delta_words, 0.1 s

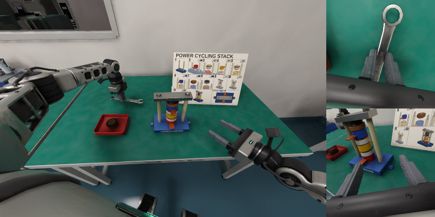R 214 360 241, -60 17 78, 79 0 61, 68. L -253 447 519, 0 100 0, 17 0 99, 17. Base. Head 17 46. Camera 490, 0 72 70, 100 0 0

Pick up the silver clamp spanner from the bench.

R right 0 L right 7 up 8 near 4 ccw 4 close 17 B500500500 E499499
